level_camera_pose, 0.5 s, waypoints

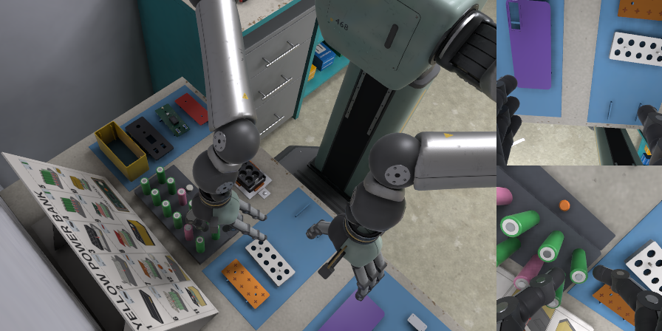R -15 899 391, 0 100 0, 100 0 -2, 28, tips 0 -24 145, 23 99 132, 0 22 147, -23 99 132. L 221 812 294, 0 100 0, -69 0 73, 123, tips 0 71 145, 23 -69 147, 0 -69 147, -23 -69 147. Base. Camera 968, 5 85 52, 100 -6 0
R496725348500600500600500498028t500500500i500500500m500500500r500500500 L555703323500600500431500573123t500500500i500500500m500500500r500500500 B500500500

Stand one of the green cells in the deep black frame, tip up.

R496725348500600500600500498010t500509500i500503497m500491500r500503497 L555703323500600500431500572122
